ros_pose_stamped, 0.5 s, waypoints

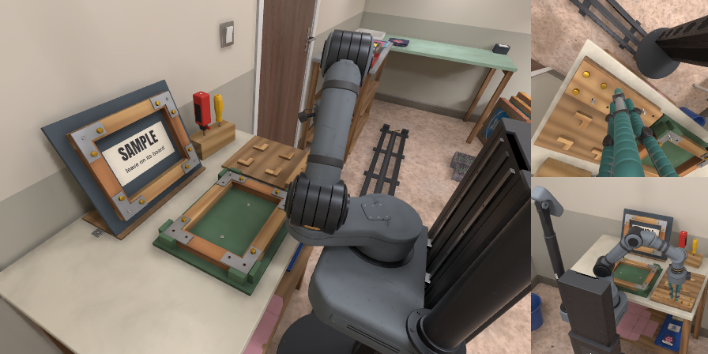R 286 -314 54, 0 0 -100, -98 17 0, 21. Base. Camera 124 487 582, 32 -72 -62, -89 -46 7
pose: {position: {x: 0.2861, y: -0.3140, z: 0.0538}, orientation: {x: -0.643, y: 0.766, z: -0.001, w: 0.001}}
gripper: {position: 0.0211}
base: {forward: 0.0000, left: 0.0000, turn_left: 0.000}

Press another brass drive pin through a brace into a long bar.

pose: {position: {x: 0.2870, y: -0.3138, z: 0.0523}, orientation: {x: -0.643, y: 0.766, z: -0.001, w: -0.001}}
base: {forward: 0.0001, left: 0.0000, turn_left: 0.000}
